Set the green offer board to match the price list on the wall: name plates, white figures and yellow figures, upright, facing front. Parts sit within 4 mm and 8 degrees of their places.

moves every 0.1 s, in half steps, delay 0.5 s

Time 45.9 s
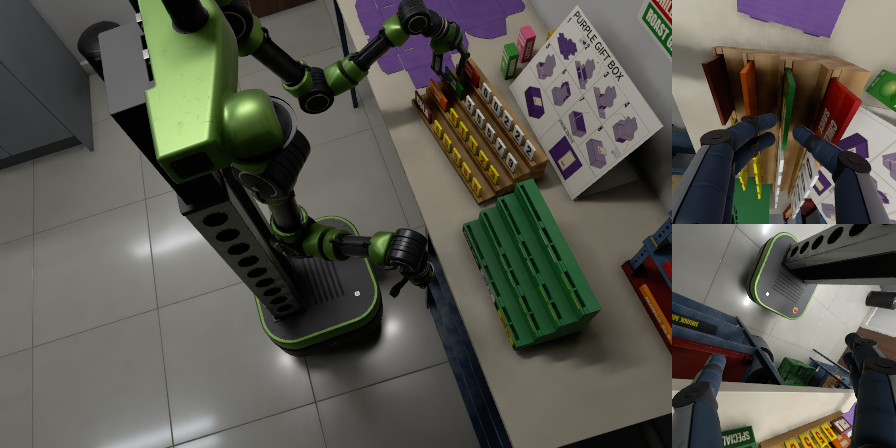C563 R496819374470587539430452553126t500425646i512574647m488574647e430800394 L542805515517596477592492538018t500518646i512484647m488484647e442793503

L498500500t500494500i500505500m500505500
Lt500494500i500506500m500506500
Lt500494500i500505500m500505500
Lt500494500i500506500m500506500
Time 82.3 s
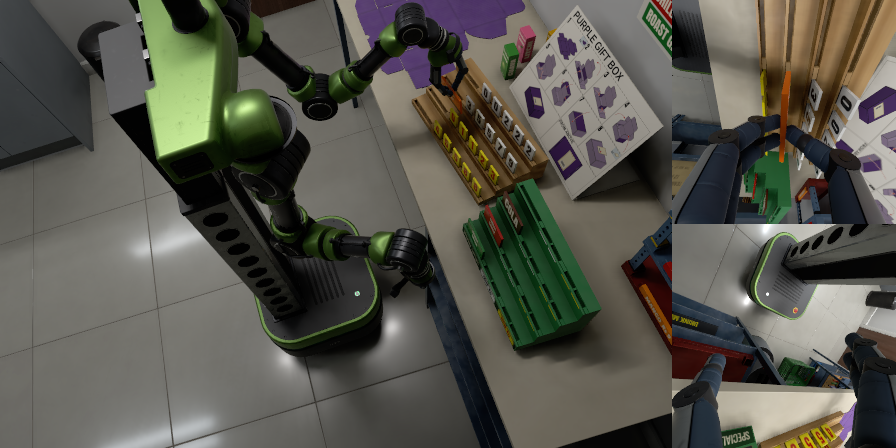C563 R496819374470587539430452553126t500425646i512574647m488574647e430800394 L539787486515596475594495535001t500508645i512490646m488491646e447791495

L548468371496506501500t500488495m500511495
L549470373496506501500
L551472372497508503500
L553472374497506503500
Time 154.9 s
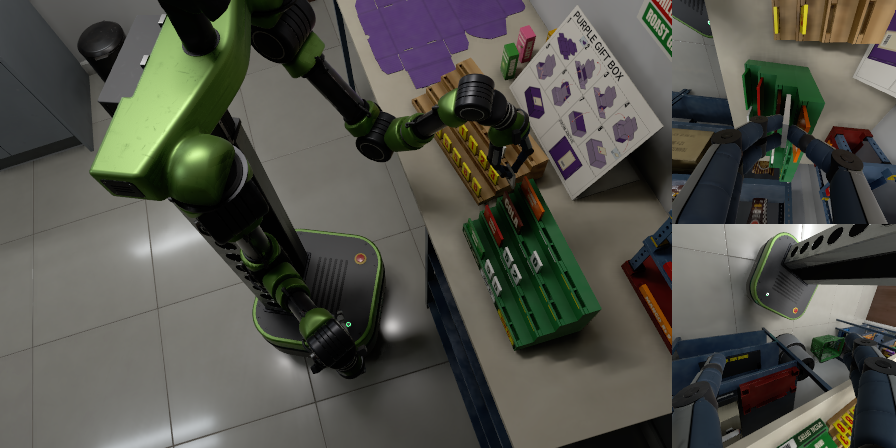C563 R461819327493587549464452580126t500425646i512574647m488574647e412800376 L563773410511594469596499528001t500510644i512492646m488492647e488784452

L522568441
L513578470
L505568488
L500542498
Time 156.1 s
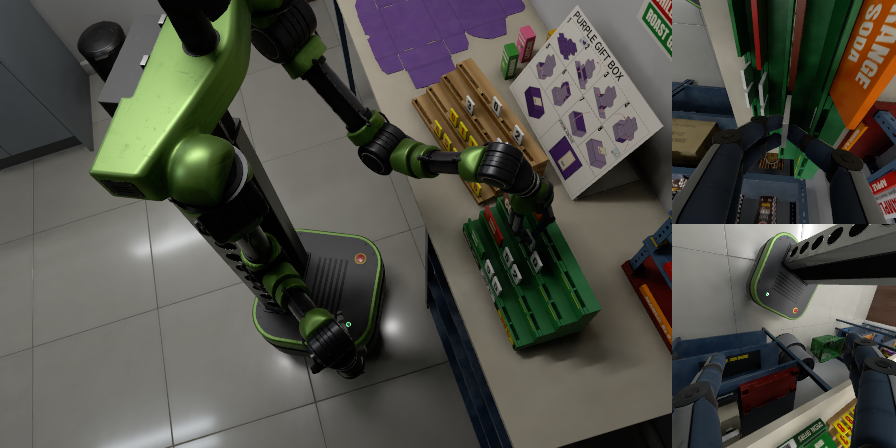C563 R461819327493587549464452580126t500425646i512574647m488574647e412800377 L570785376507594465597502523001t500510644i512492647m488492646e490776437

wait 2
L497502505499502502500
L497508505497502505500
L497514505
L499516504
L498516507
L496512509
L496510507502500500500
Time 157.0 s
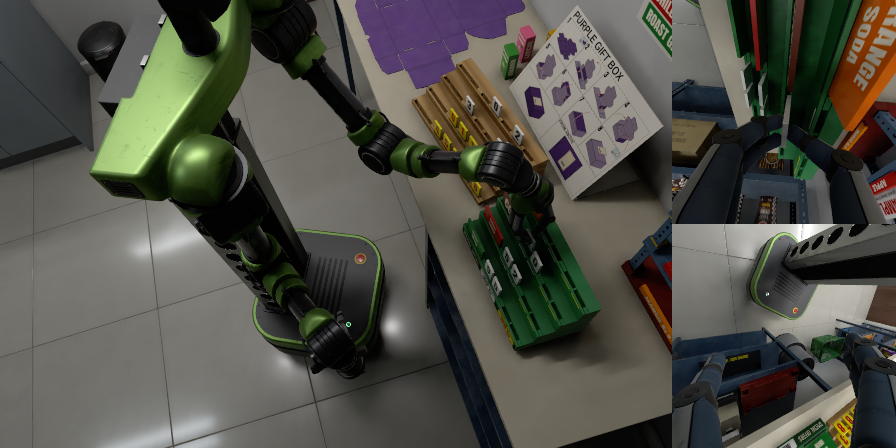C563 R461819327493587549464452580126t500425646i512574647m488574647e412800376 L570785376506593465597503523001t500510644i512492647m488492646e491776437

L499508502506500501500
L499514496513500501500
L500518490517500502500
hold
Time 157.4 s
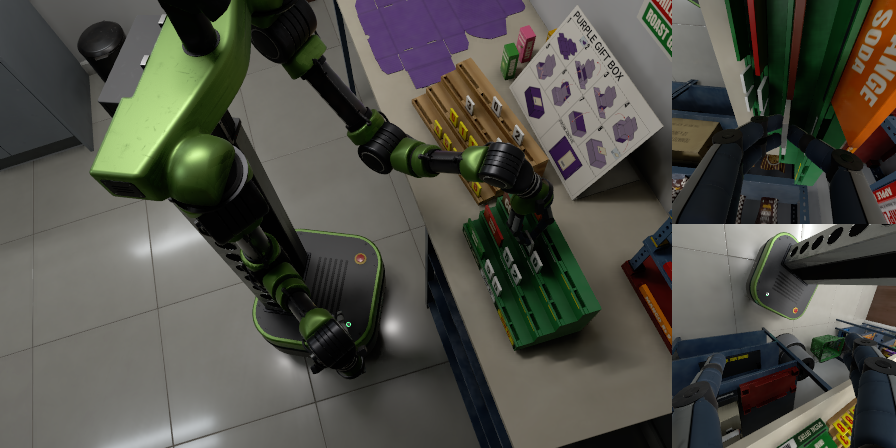C563 R461819327493587549464452580126t500425646i512574647m488574647e412800376 L570788377504593464597504522001t500510644i512492647m488492646e490777438

L499508496
hold
hold
Lt500489496i500512495
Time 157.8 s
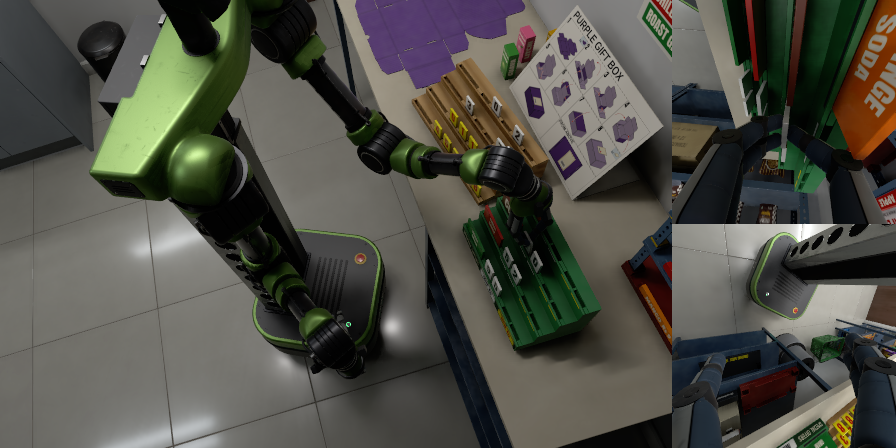C563 R461819327493587549464452580126t500425646i512574647m488574647e412800376 L570791377504595468597504523001t500510644i512492647m488492646e490777438

L499500502
Lt500494498i500506498m500506498
L497500503t500500499i500499500m500500501
L497498503t500501500i500498500m500498500
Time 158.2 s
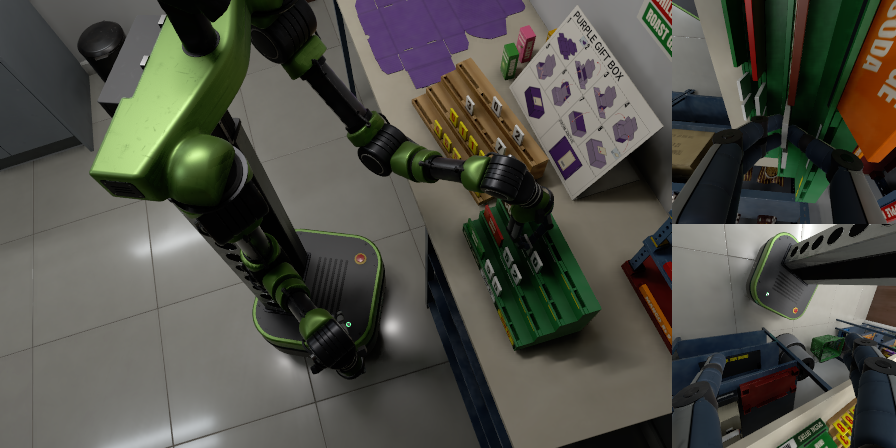C563 R461819327493587549464452580126t500425646i512574647m488574647e412800376 L570792376503596472597503523001t500510644i512492647m488492646e490776436

L497494503t500503500i500497500m500497500
L497482503t500503500i500496500m500496499
L497462503t500503500
L493450512t500504500i500493500m500494500
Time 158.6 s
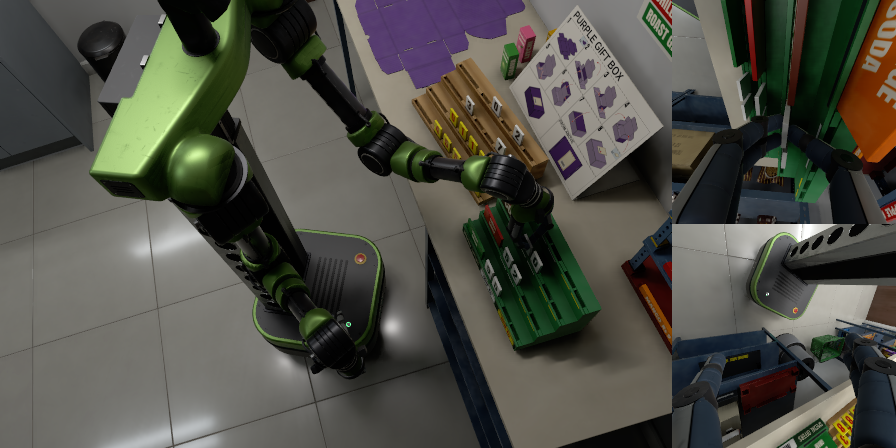C563 R461819327493587549464452580126t500425646i512574647m488574647e412800376 L570792376503596472597503523002t500511645i512492647m488492647e490776436

L483450531
L470462563500498500500i500496499
L455474593501496498500t500501501
L448484616
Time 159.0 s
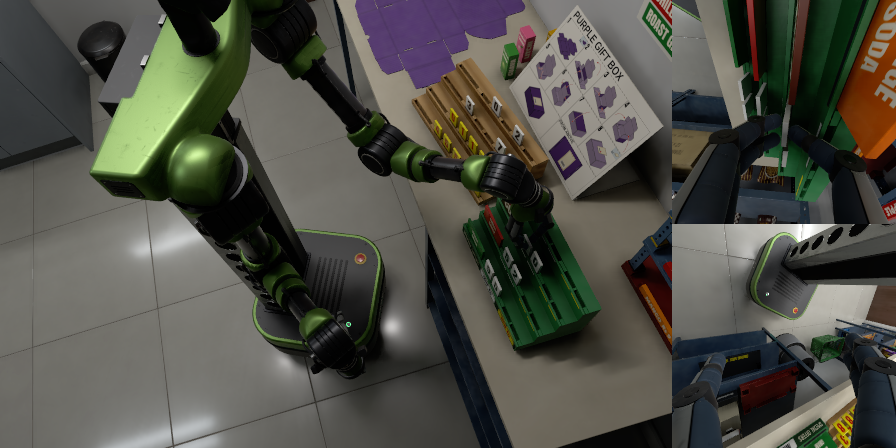C563 R461819327493587549464452580126t500425646i512574647m488574647e412800376 L570791376503596472597503523008t500514645i512489647m488489647e490775436

L443490627501496496500
L451496634501494496500
L460500638501494496500
L472506639503492497500t500501500
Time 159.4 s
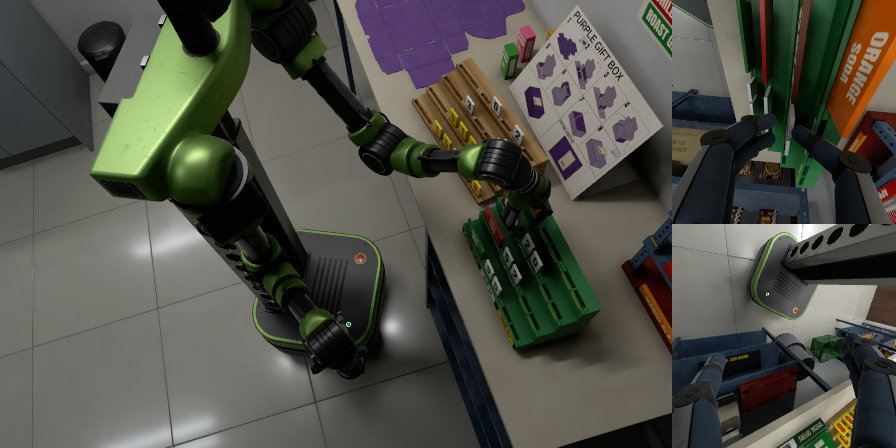C563 R461819327493587549464452580126t500425646i512574647m488574647e412800377 L567783382504596472597503523017t500517645i512483647m488484647e491776437

L486510642503494497500
L494512642503492497500
L502514642503492495500
L508514640503492495500
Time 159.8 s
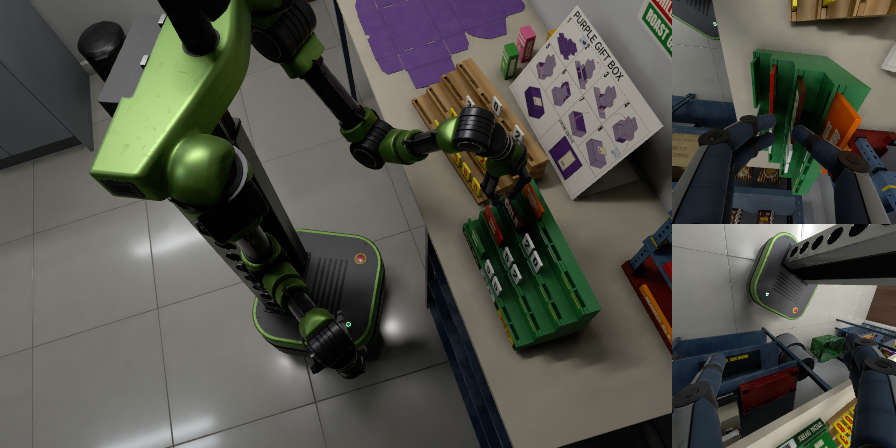C563 R461819327493587549464452580126t500425646i512574647m488574647e412800376 L559782403507596473596500526018t500517646i512483646m488483647e484784447

L516516640503494495500
L520518639501494496500
L524520638501494496500
L523520636503494495500
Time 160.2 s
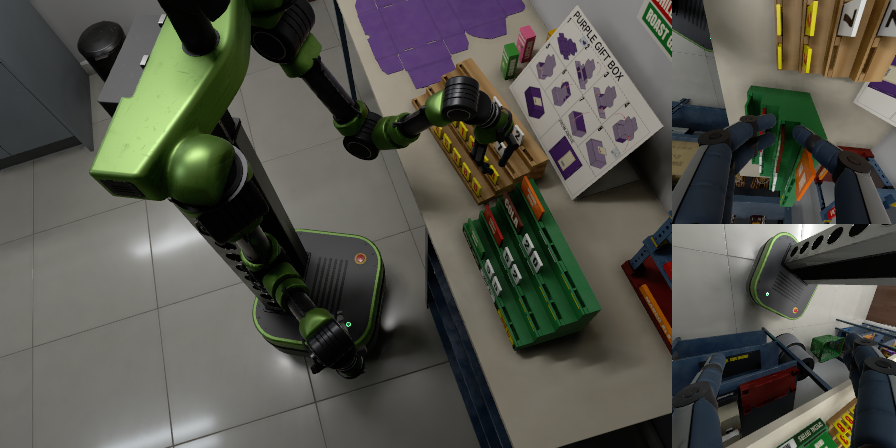C563 R461819327493587549464452580126t500425646i512574647m488574647e412800376 L557783426510596474595498530018t500518646i512483646m488483647e479790458

L525520636503494495500
L524522632
L522524622501496498500
L518524605
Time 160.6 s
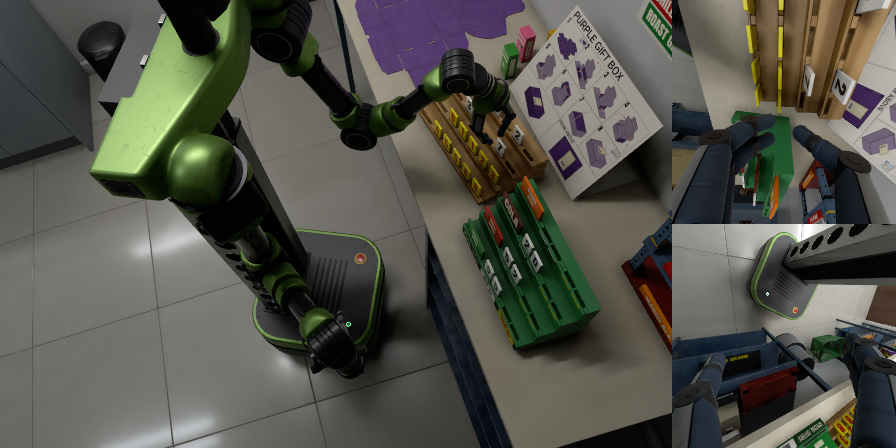C563 R461819327493587549464452580126t500425646i512574647m488574647e413800376 L560786449514596475594495534019t500518646i512483646m488483647e476793468

L513522579
L509516551
hold
L500502508
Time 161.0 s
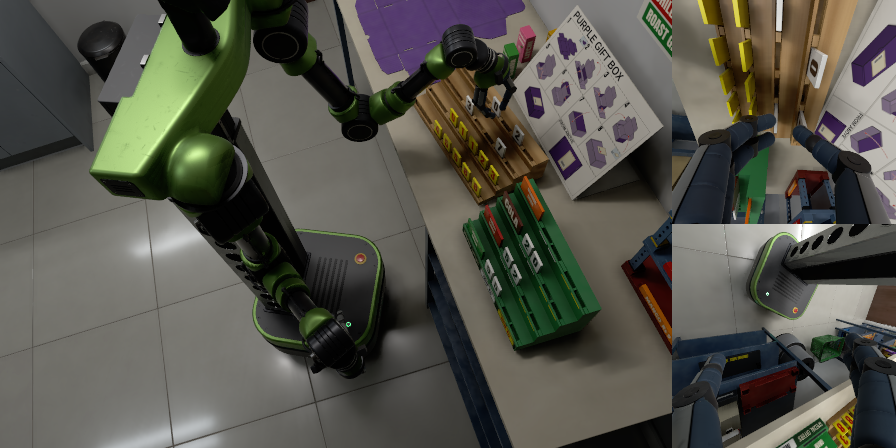C563 R461819327493587549464452580126t500425646i512574647m488574647e413800376 L565790472516596476593493536019t500518646i512483646m488483647e474794476

L498500500
hold
hold
hold
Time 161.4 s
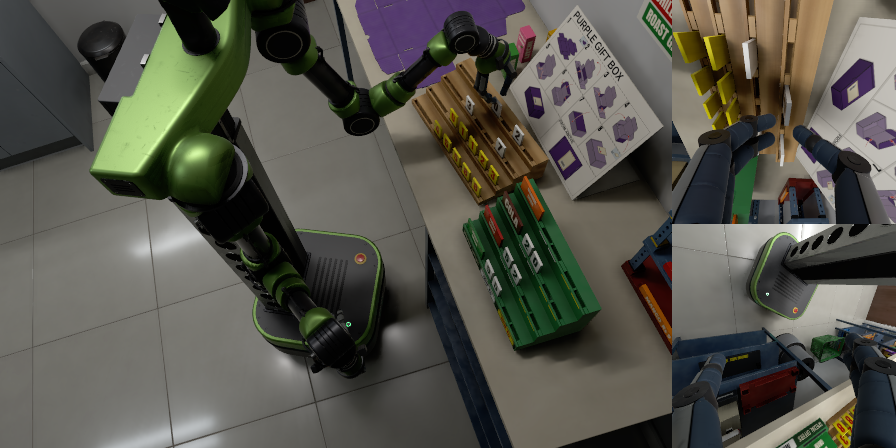C563 R461819328493587549464452580126t500425646i512574647m488574647e413800376 L568794485517596477593493537019t500518646i512483646m488483647e474794481

hold
L497498497
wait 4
L498516500
L500534500500498500500
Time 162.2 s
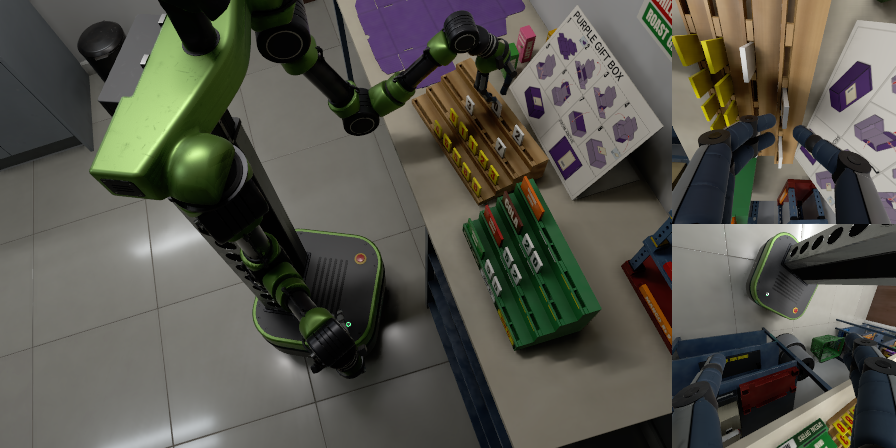C563 R461819328493587549464452580126t500425646i512574647m488574647e412800376 L568794485517596477592492537019t500518646i512483646m488483647e474794481

L500544500
L500542500
L498526500
hold
hold
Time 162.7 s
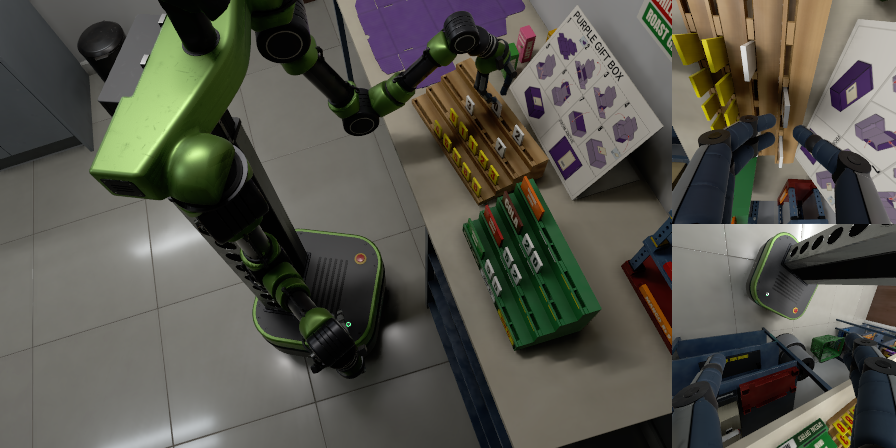C563 R461819328493587549464452580126t500425646i512574647m488574647e413800376 L568794485517596477592492537019t500518646i512483646m488483647e474794481

L498500500t500495500i500504500m500505500
Lt500494500
Lt500494500i500504500m500506500
Lt500494500i500504501m500506500
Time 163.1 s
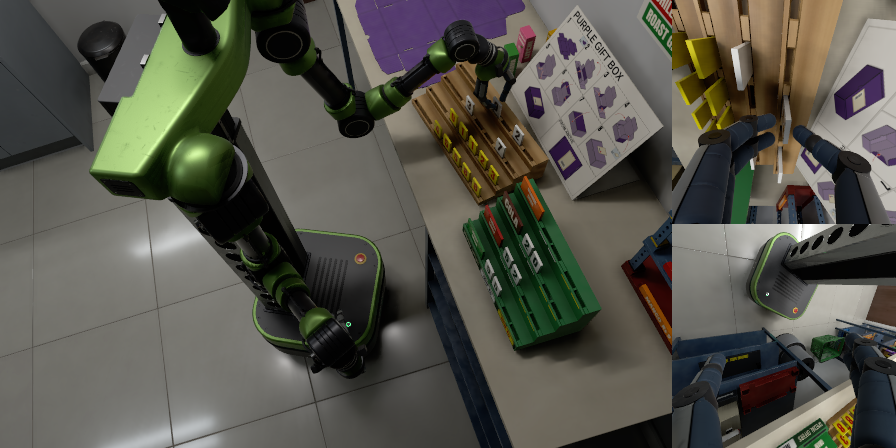C563 R461819328493587549464452580126t500425646i512574647m488574647e413800376 L568801485517596477592492538019t500518646i512483646m488483647e470795481

Lt500494500i500504501m500506500
Lt500494500i500505500m500506500
Lt500500499i500506499m500501499
Lt500497499i500503499m500503499
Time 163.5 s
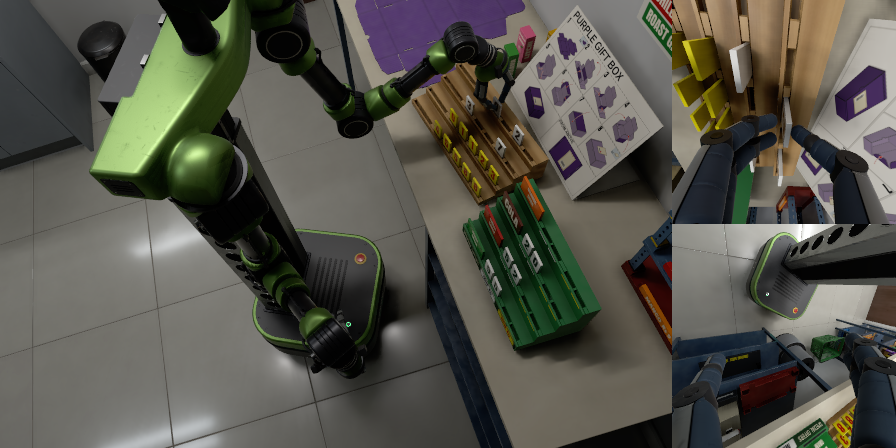C563 R461819328493587549464452580126t500425646i512574647m488574647e413800376 L568802485517596477592492538012t500515646i512485646m488486647e470796481

Lt500491496i500505498m500507497
Lt500485494i500508497m500511496
Lt500483492i500511495m500513494
Lt500485492
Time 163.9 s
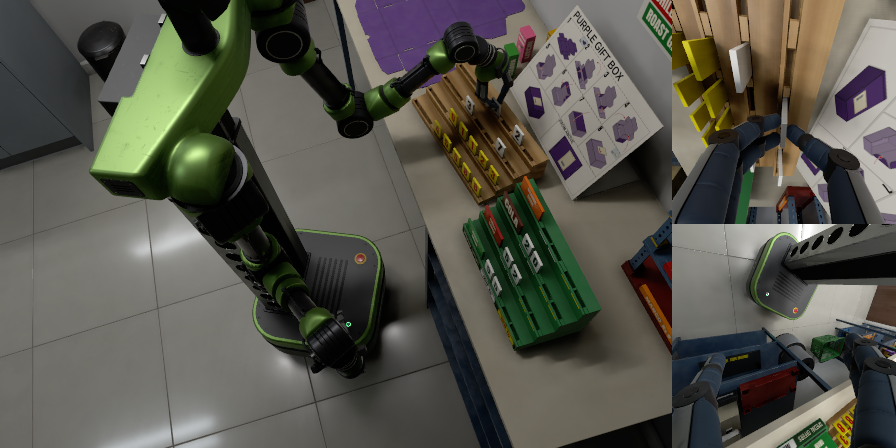C563 R461819328493587549464452580126t500425646i512574647m488574647e413800376 L568802485517596477592492538003t500510647i512489647m488490648e470796481

hold
hold
L498496500
L498476499
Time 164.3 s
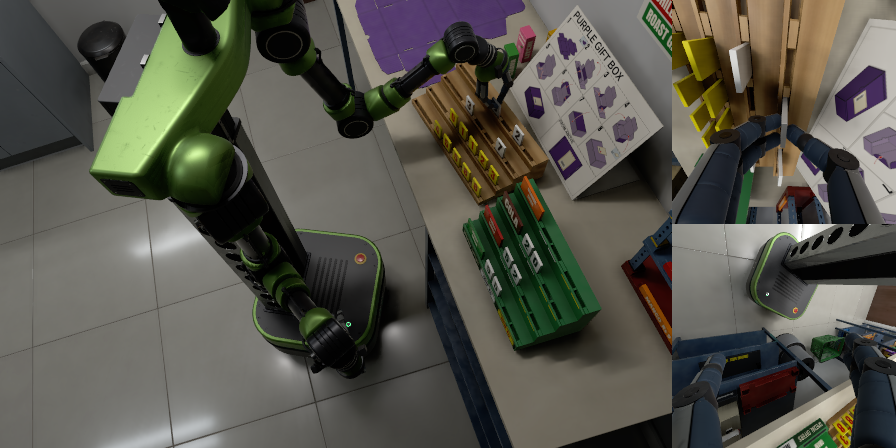C563 R461819328493587549464452580126t500425646i512574647m488574647e413800376 L568802485517596477592492538002t500509646i512490647m488491647e470796481

L497452497
L494428485
L492416469500502500500
L490416434
L489426404498504500500
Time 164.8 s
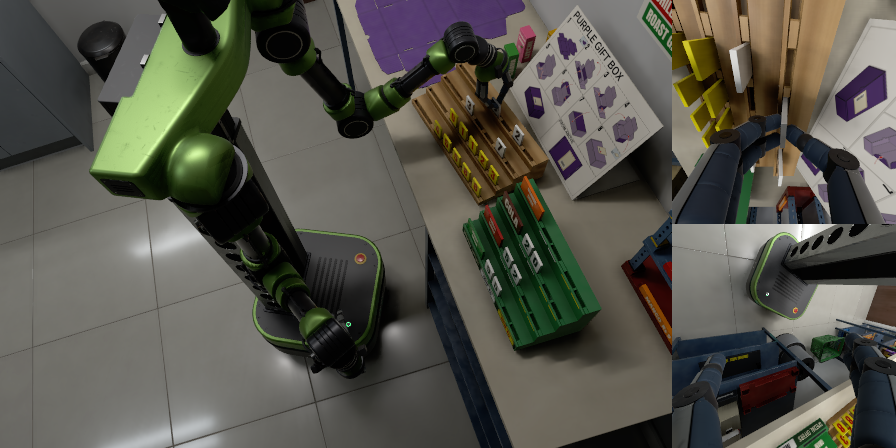C563 R461819328493587549464452580126t500425646i512574647m488574647e413800376 L568802485517596477592492538001t500508645i512490647m488491647e470796481

L486442378496504501500
L486454368495506503500
L484462362495506503500
L484466362495506503500
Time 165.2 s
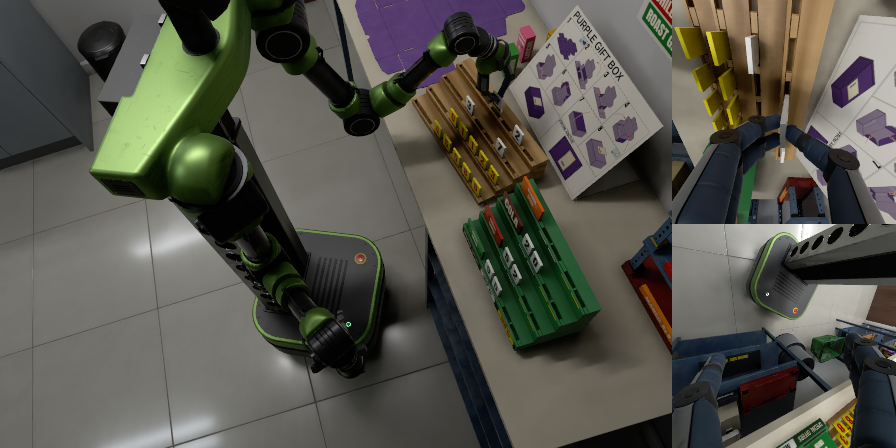C563 R461819328493587549464452580126t500425646i512574647m488574647e413800376 L568791482517596477592492538000t500508645i512490647m488491647e475794481

L484468362495506503500
L486470361495506503500
L490472360495508503500
L494472359494508501500
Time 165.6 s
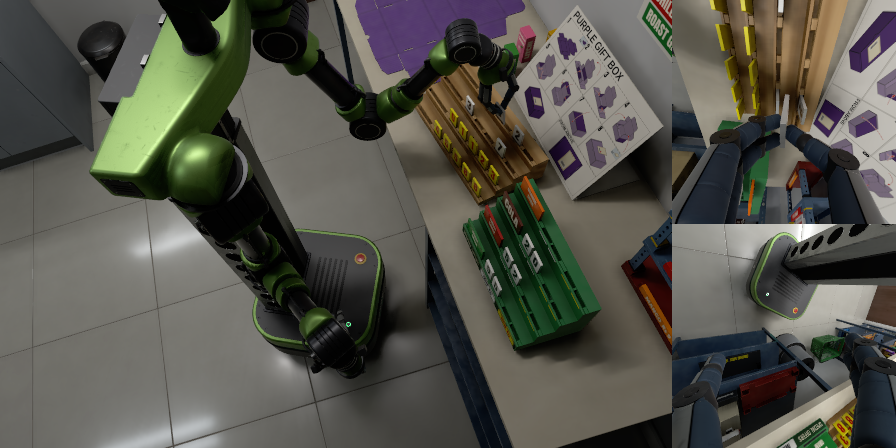C563 R461819327493587549464452580126t500425646i512574647m488574647e412800376 L566781462516596475593494535000t500508645i512490647m488491647e480792475

L498474360495508503500
L505474361495506503500
L511478361495506503500
L520480363494506501500
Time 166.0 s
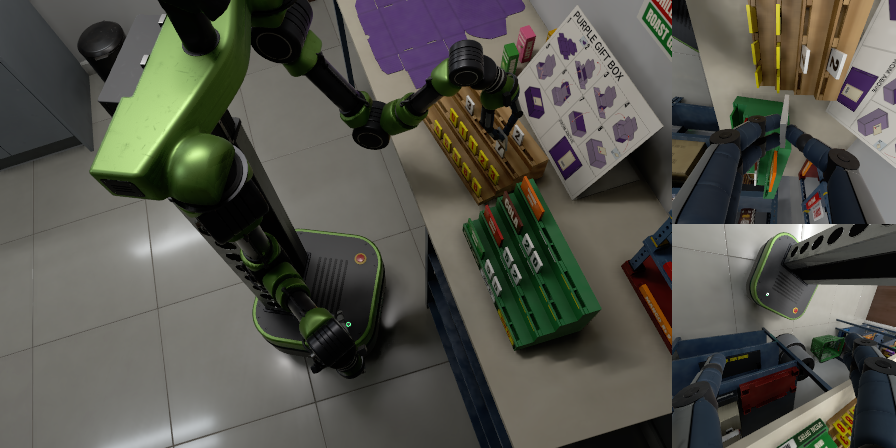C563 R461819327493587549464452580126t500425646i512574647m488574647e412800376 L563776439513595472595496532000t500508645i512490647m488491647e484789465

L530484365494506501500t500486494i500512495m500513494
L544490368494506501500
L557496373494506501500
L567500378
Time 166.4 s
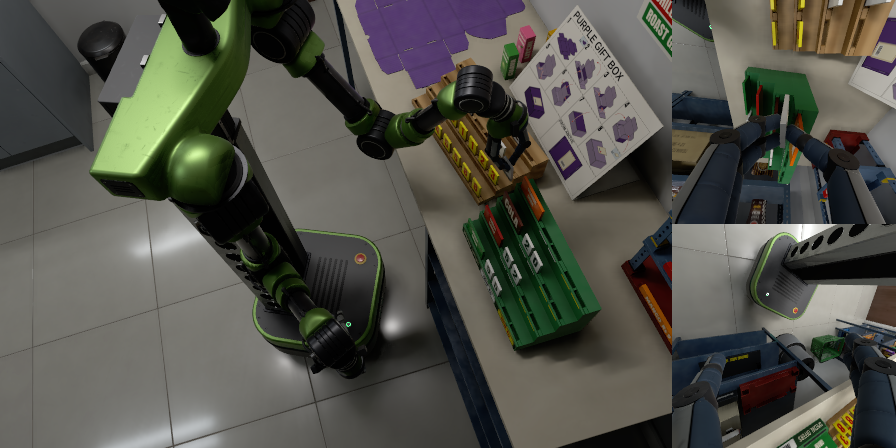C563 R461819327493587549464452580126t500425646i512574647m488574647e412800376 L563772415510595469596499529000t500508645i512490647m488491647e488784454

L570506390496504501500
L565510404
L552518427
L535520450
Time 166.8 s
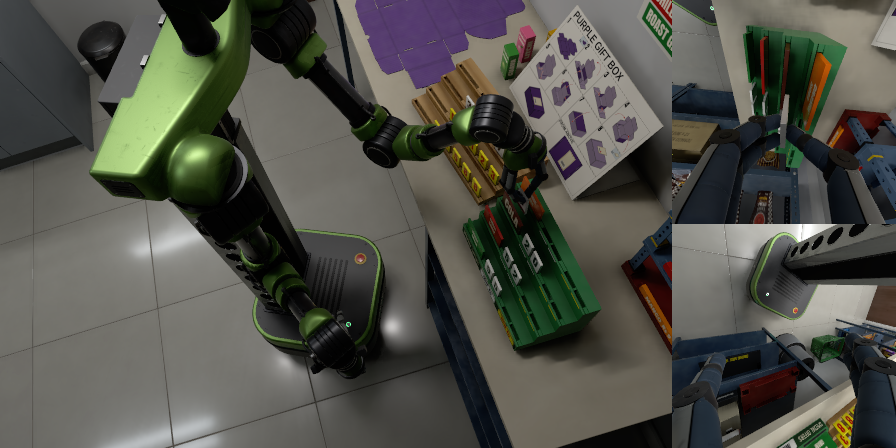C563 R461819327493587549464452580126t500425646i512574647m488574647e412800376 L568770392507594467597501525001t500508645i512490647m488491647e493777442

L520516474
L508508492
hold
hold
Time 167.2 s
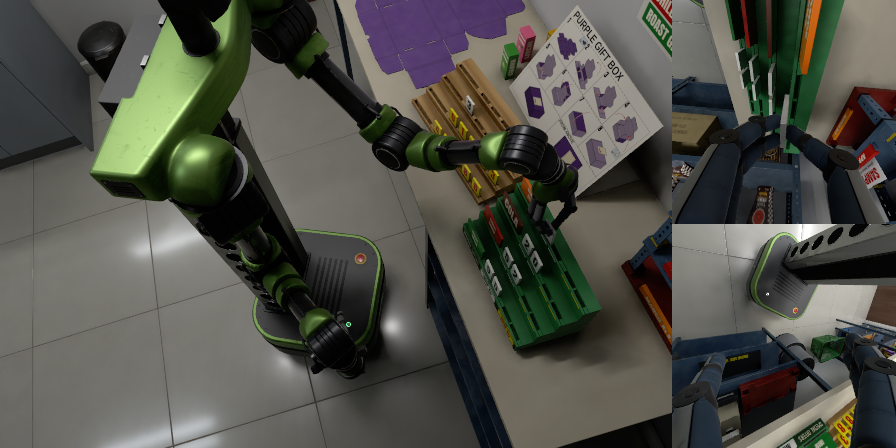C563 R461819327493587549464452580126t500425646i512574647m488574647e412800377 L579771372505594466597503523001t500508645i512490647m488491647e500765433

hold
hold
hold
L499498504
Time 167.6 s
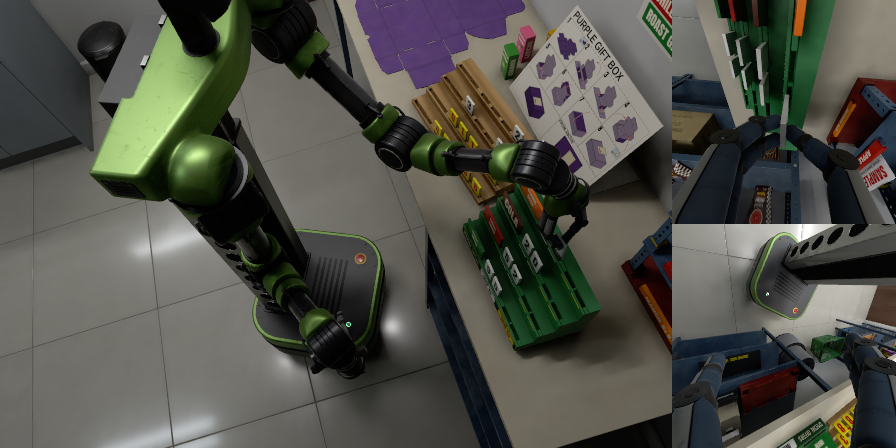C563 R461819327493587549464452580126t500425646i512574647m488574647e412800377 L583774367506594465597503523001t500508645i512490647m488491647e502761429

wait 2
L499508506498504500500
L502518508498508499500
L500522510498508499500
L499518511
L496512507502502500500
L497512503504500501500
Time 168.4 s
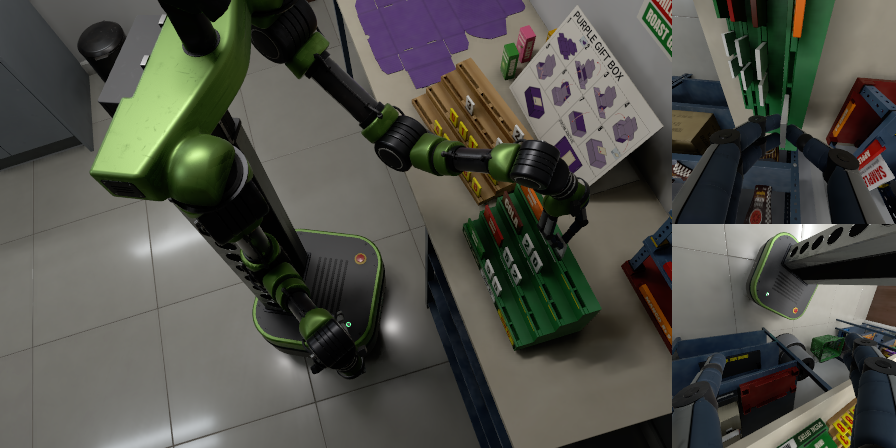C563 R461819327493587549464452580126t500425646i512574647m488574647e412800377 L583774367506593465597502523001t500508645i512490647m488491647e502761430

L497514497511500501500
L500518492515500502500
L501514494515500501500
hold
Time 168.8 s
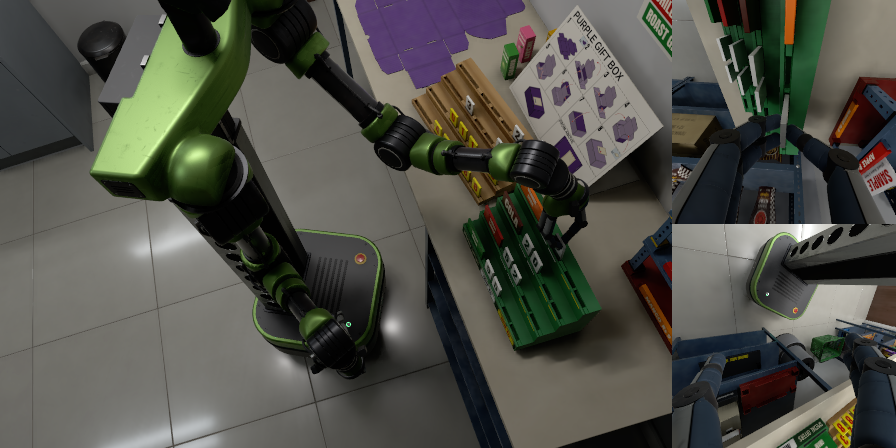C563 R461819327493587549464452580126t500425646i512574647m488574647e412800377 L583777368505593464598502519001t500508645i512490647m488491647e501763431

hold
L497500503
hold
hold
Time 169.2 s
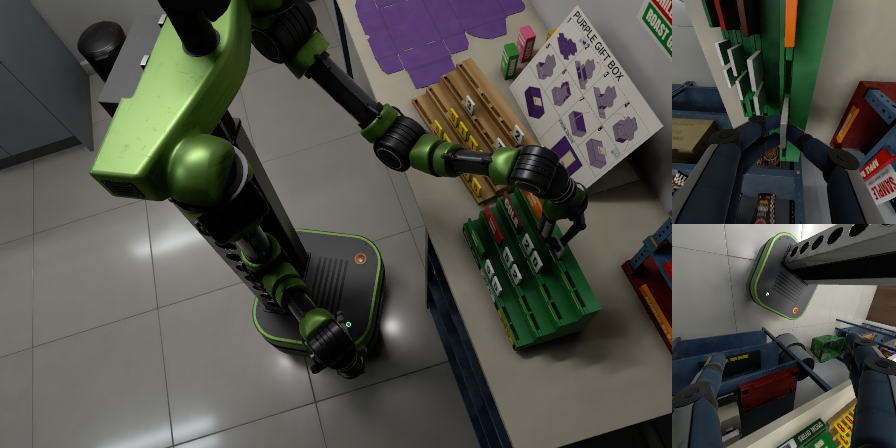C563 R461819327493587549464452580126t500425646i512574647m488574647e412800377 L583780368504595468598502519001t500509645i512490647m488491647e501762430

Lt500493497i500506497m500507497
L497498503t500501500i500501500m500501500
L497496503t500502500i500498500m500499500
L497490503t500502500i500497500m500497500
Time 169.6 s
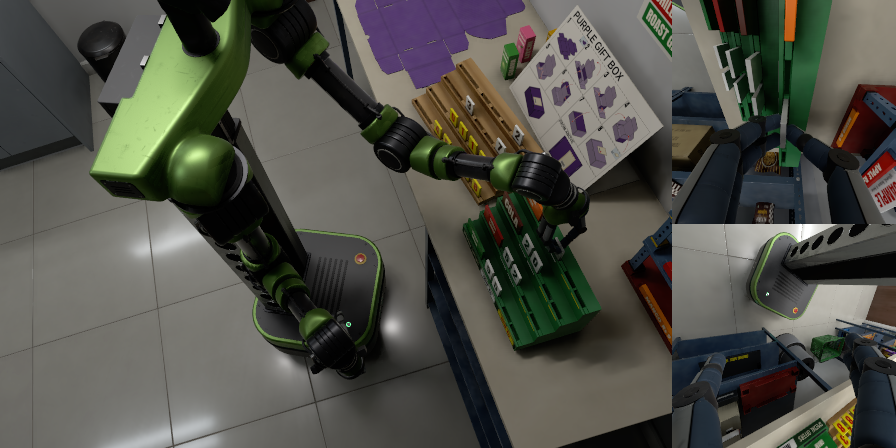C563 R461819327493587549464452580126t500425646i512574647m488574647e412800377 L584780367504596472598501519001t500509645i512490647m488491647e501761429

L497474503t500503500i500496500m500496500
L497456505t500499500i500500499m500500499
L498448517t500506500i500495500m500494500
L499452537i500496500
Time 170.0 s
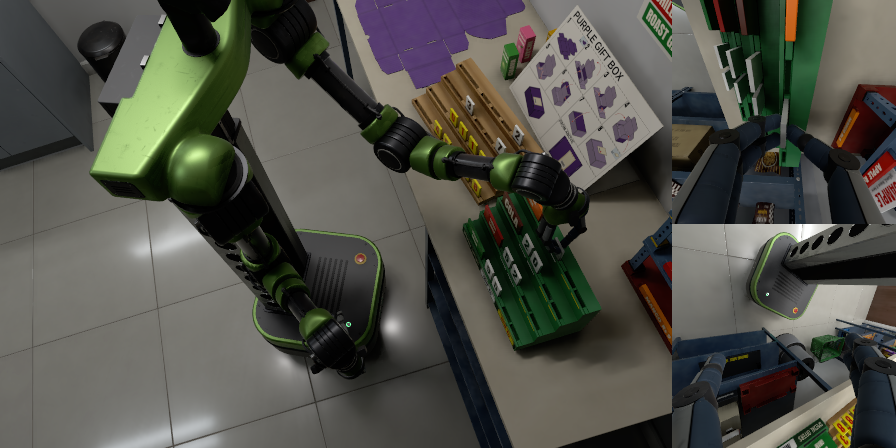C563 R461819327493587549464452580126t500425646i512574647m488574647e412800377 L583780367504596472598501519003t500510646i512490647m488491647e501761429

L501464572500498500500m500495500
L503478602500496498500
L504490627501492498500
L503500639501492498500
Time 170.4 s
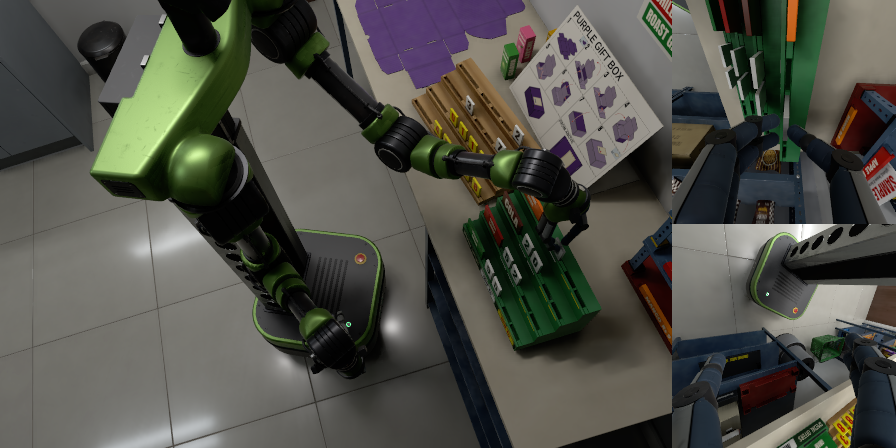C563 R461819327493587549464452580126t500425646i512574647m488574647e412800377 L583776368504596472598501519007t500512646i512487647m488488647e502760428

L502504644501492498500
L501508646501490496500
L501512644503490495500
L497514645503490495500
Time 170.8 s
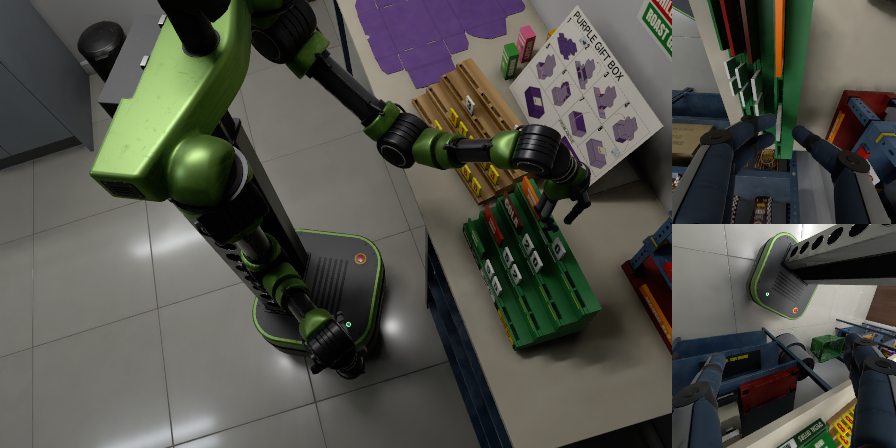C563 R461819327493587549464452580126t500425646i512574647m488574647e412800377 L584771379506596472598500521017t500517646i512483647m488483647e503762432

L492518644503490495500
L488520643503488495500
L483524640503490495500
L477528640501490498500
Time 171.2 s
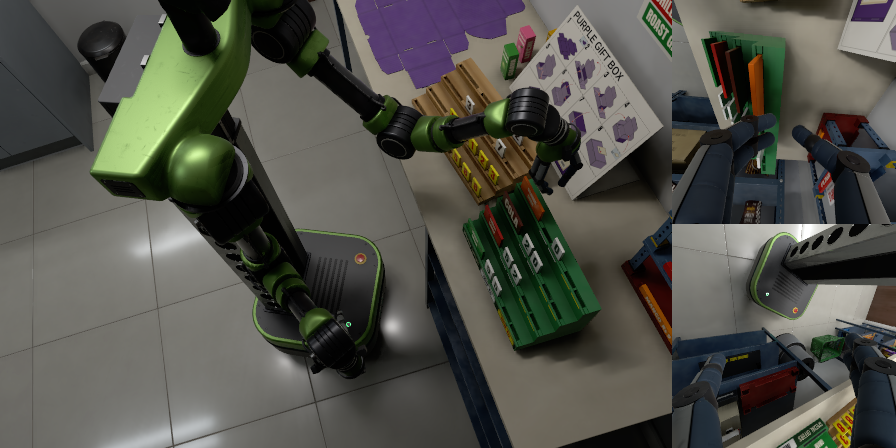C563 R461819327493587549464452580126t500425646i512574647m488574647e412800377 L585772403509596473597498526018t500518646i512483647m488483647e502770443

L472538637501492498500
L468548629501492498500
L470562612501494498500
L475570591501496498500
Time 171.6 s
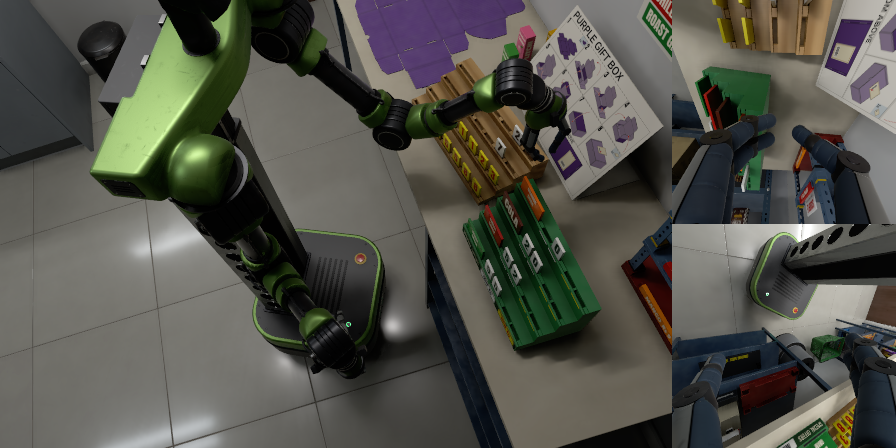C563 R461819327493587549464452580126t500425646i512574647m488574647e412800377 L585775427514596475595495532018t500518646i512483647m488483647e499777455

L484568560
L490558533502498500500
L495536514
L497518505
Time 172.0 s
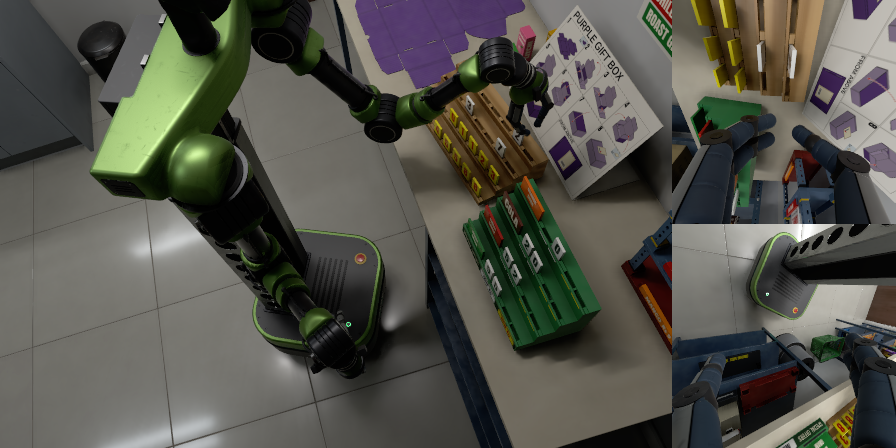C563 R461819327493587549464452580126t500425646i512574647m488574647e412800376 L581782450516596476593493536018t500518646i512483647m488483647e492785467

hold
hold
hold
hold
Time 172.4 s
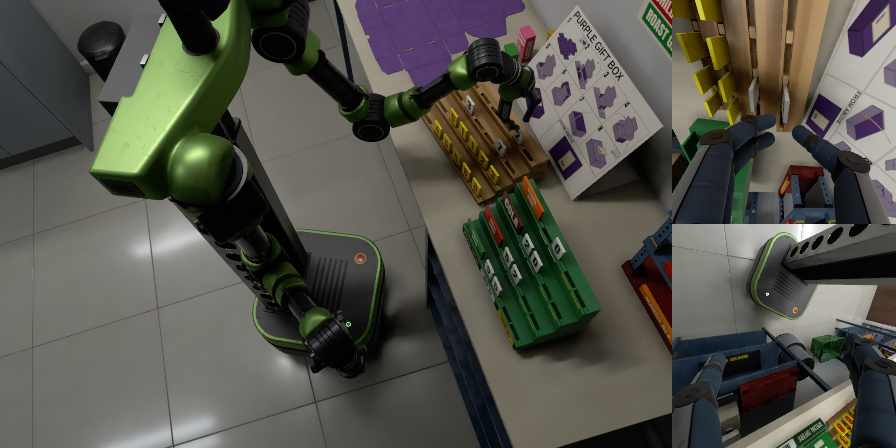C563 R461819328493587549464452580126t500425646i512574647m488574647e412800376 L578793460517596477592492538018t500518646i512483647m488483647e483790472

hold
L498498499
L497498497
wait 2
L498500500
hold
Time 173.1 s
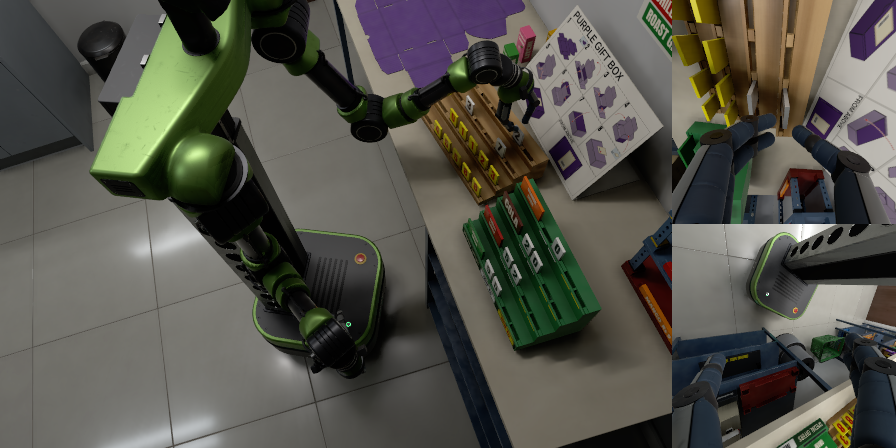C563 R461819327493587549464452580126t500425646i512574647m488574647e412800376 L578794460517596477592492538018t500518646i512483647m488483647e482791473

hold
L500516502
L502532501
L502544501
L500540502
L500526502
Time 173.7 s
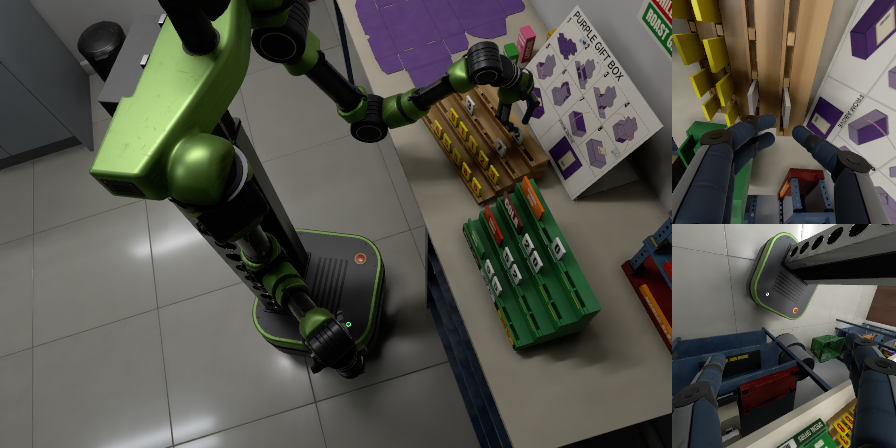C563 R461819327493587549464452580126t500425646i512574647m488574647e412800376 L578794460517596477592492538018t500518646i512483647m488483647e482791472

L498514500
hold
Lt500495500i500505500m500505500
Lt500494500i500506500
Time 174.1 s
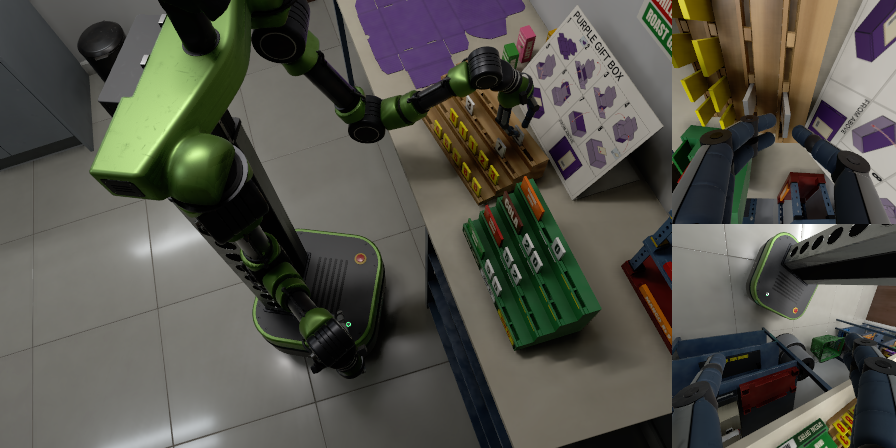C563 R461819327493587549464452580126t500425646i512574647m488574647e412800376 L579799460517596477592492538018t500518646i512483647m488483647e480792473

Lt500494500i500506500m500506500
Lt500494500i500506500m500506500
Lt500494500i500506500m500506500
Lt500496500i500506500m500506500
